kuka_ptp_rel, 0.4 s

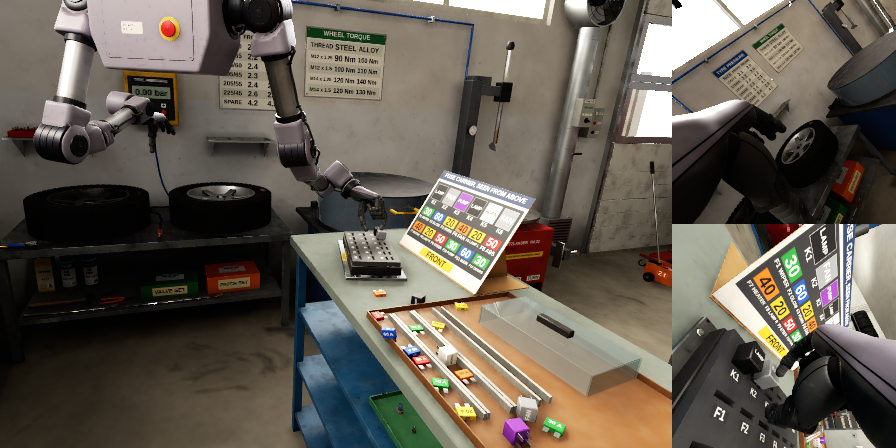R joints 12 9 53 -43 -93 80, 341 -491 94, -55 -21 -81, 10 -98 19, 20, tips 15 21 124, 23 70 125, 5 43 74, -11 40 66, -27 38 59. L joints -25 5 135 0 -45 -2, 409 286 309, 47 8 -88, -88 10 -47, 96, tips 15 12 123, 26 -105 124, 5 -106 125, -16 -106 122, -40 -102 103. Torso joints 714. Base. Camera -1002 -579 508, 94 15 -29, 17 -98 5

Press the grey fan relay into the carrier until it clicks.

R: PTP_REL {A1 -0.01, A2 0.03, A3 0.06, A4 0.01, A5 -0.01, A6 -0.03}
R: GRIP(21.0)
R: SET_index({index_x 0.2, index_y 1.2, index_z 0.3})
L: PTP_REL {A1 0.08, A2 -0.15, A3 0.01, A4 0.02, A5 -0.07, A6 -0.14}
